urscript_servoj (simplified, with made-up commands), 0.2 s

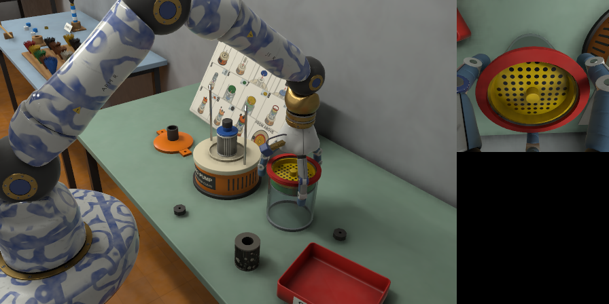R joints 10 39 7 89 -3 52 -70, 580 -31 108, 2 4 -100, 37 93 4, 129, tips 0 -72 147, 63 37 147, -63 36 147. Torso joints 464. Base. Camera 85 -644 665, 40 75 -53, 88 -47 0
servoj([0.1692, 0.6725, 0.1307, 1.5510, -0.0540, 0.9075, -1.2282])
rq_move(23)
set_thumb([0.000, -0.072, 0.147])
set_index([0.063, 0.037, 0.147])
set_middle([-0.063, 0.036, 0.147])
set_torso([0.464])
set_base([0.000, 0.000, 0.0000])

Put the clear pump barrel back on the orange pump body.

servoj([0.1734, 0.6804, 0.1329, 1.5617, -0.0510, 0.8840, -1.2323])
rq_move(32)
set_thumb([0.000, -0.070, 0.147])
set_index([0.060, 0.035, 0.147])
set_middle([-0.060, 0.034, 0.147])
